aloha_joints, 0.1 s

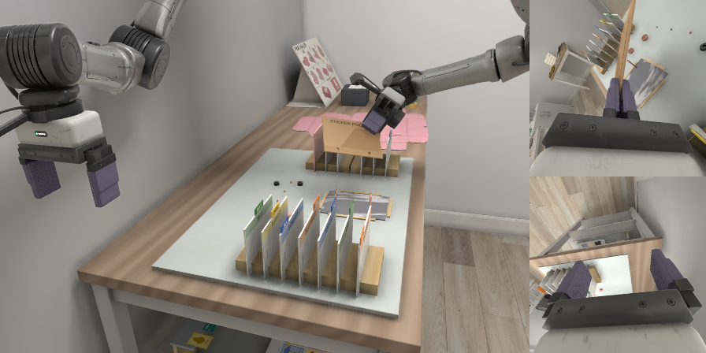R joints 35 15 -25 76 26 -103 20, 580 -222 1005, 0 0 -100, 0 -100 0, 94. L joints -17 39 -97 108 -95 -78 49, 18 102 936, 88 -32 -35, -46 -43 -78, 3. Torso joints 641. Base. Camera 949 199 1224, -85 -34 -40, -34 94 -6
[-0.303, 0.685, -1.687, 1.887, -1.653, -1.354, 0.848, 0.03, 0.603, 0.262, -0.434, 1.324, 0.458, -1.790, 0.345, 1.00, 0.641, 0.000, 0.000, 0.000]

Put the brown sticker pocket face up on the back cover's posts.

[-0.227, 0.726, -1.684, 1.860, -1.671, -1.270, 0.808, 0.00, 0.603, 0.262, -0.434, 1.324, 0.458, -1.791, 0.345, 1.00, 0.641, 0.000, 0.000, 0.000]
